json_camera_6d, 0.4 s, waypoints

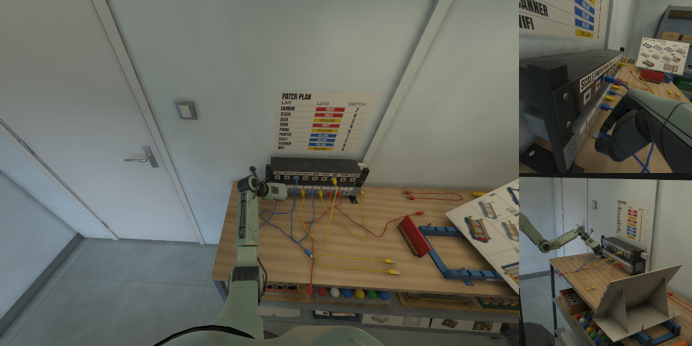R 92 111 943, 7 36 93, 100 -3 -6, 3, tips 21 39 149, 22 68 150, 9 54 75, -14 51 67. Base. Head -43 41. Camera 782, 0 -75 -66
{"arm": {"position": [0.092, 0.111, 0.943], "rotation": [-0.004, -0.934, 0.358, 0.998, -0.028, -0.059], "gripper": 0.003, "thumb": [0.021, 0.039, 0.149], "index": [0.022, 0.068, 0.150], "middle": [0.009, 0.054, 0.075], "ring": [-0.014, 0.051, 0.067]}, "base": [0.000, 0.000, 0.000], "head": [-0.744, 0.722]}

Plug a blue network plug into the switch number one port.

{"arm": {"position": [0.093, 0.106, 0.950], "rotation": [0.072, -0.932, 0.356, 0.995, 0.041, -0.093], "gripper": 0.000, "thumb": [0.023, 0.058, 0.143], "index": [0.026, 0.049, 0.143], "middle": [0.009, 0.054, 0.076], "ring": [-0.014, 0.052, 0.067]}, "base": [0.000, 0.000, -0.001], "head": [-0.742, 0.722]}
